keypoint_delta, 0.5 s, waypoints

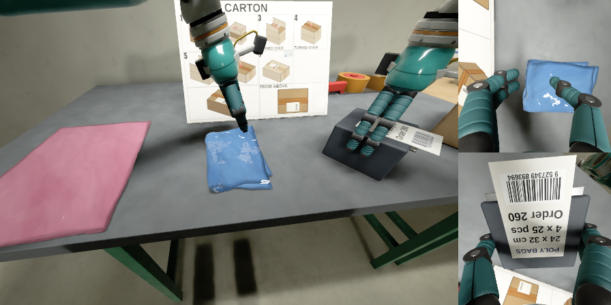R 289 178 274, 0 100 0, -76 1 -65, 119, tips 0 -65 148, 12 71 147, -12 71 147. L 24 170 323, 33 94 5, 13 1 -99, 49, tips 0 34 146, 12 -33 147, -12 -33 147. Base. Head -7 40. Camera 235, 0 65 76, 100 0 0

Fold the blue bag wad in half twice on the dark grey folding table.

R492500524508500462494500537t500524504i500478505m500478506 L500501502500500495499500504t500500500i500500500m500499500 B500500500 E501500
